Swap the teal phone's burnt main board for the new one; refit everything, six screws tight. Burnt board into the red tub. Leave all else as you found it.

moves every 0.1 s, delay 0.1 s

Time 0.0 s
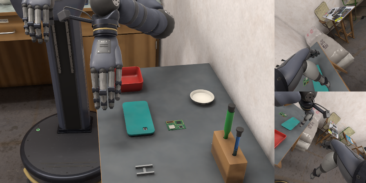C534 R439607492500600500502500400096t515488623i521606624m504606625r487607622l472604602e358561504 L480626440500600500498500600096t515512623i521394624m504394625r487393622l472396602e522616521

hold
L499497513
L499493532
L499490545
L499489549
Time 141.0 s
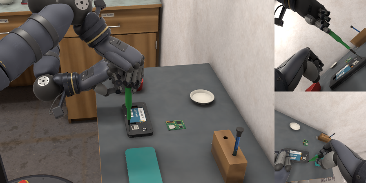C534 R498616428502600499597498475002t515534624i516558625m506545563r490543556l478542551e421584374 L498634456585549518449586507000t521456580i518452625m506457574r490460567l478461560e431597521

hold
R500500500
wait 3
R500500500
hold
hold
R500499500
R500498500
Re503498498
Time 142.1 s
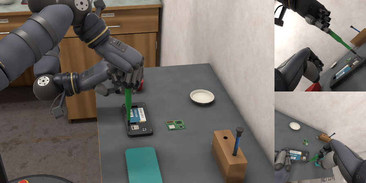C534 R498616427502600499597498475002t515534624i516558625m506545563r490543556l478542551e420584373 L498634456585549518449586507000t521456580i518452625m506457574r490460567l478461560e431597521

hold
hold
R500500501
hold
R500501500
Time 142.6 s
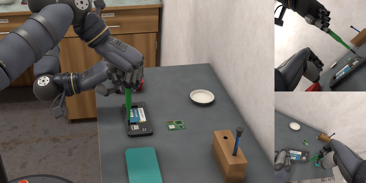C534 R498616428502600499597498475002t515534624i516558625m506545563r490543556l478542551e421583373 L498634456585549518449586507000t521456580i518452625m506457574r490460567l478461560e431597521

hold
hold
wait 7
R500499500
R500497501
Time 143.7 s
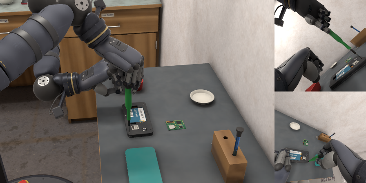C534 R498616427502600499597498475002t515534624i516558625m506545563r490543556l478542551e421583373 L498634456585549518449586507000t521456580i518452625m506457574r490460567l478461560e431597521

R500498501
R500500500
R500502500
R500502500
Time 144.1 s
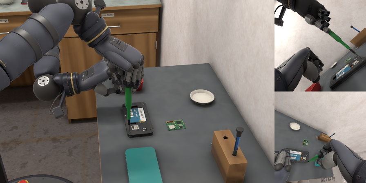C534 R498616427502600499597498475002t515534624i516558625m506545563r490543556l478542551e421583373 L498634456585549518449586507000t521456580i518452625m506457574r490460567l478461560e431597521

hold
hold
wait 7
R500498500
R500497500
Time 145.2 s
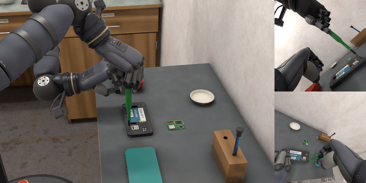C534 R498616428502600499597498475002t515534624i516558625m506545563r490543556l478542551e421583373 L498634456585549518449586507000t521456580i518452625m506457574r490460567l478461560e431597521

hold
R500501500
hold
R499502500
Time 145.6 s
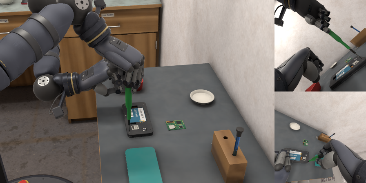C534 R498616427502600499597498475002t515534624i516558625m506545563r490543556l478542551e421583373 L498634456585549518449586507000t521456580i518452625m506457574r490460567l478461560e431597521

hold
hold
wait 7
R500498500
R500497500
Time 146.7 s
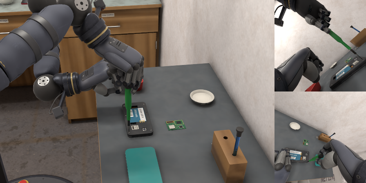C534 R498616427502600499597498475002t515534624i516558625m506545563r490543556l478542551e421583373 L498634456585549518449586507000t521456580i518452625m506457574r490460567l478461560e431597521

hold
R500500500
R500502500
hold
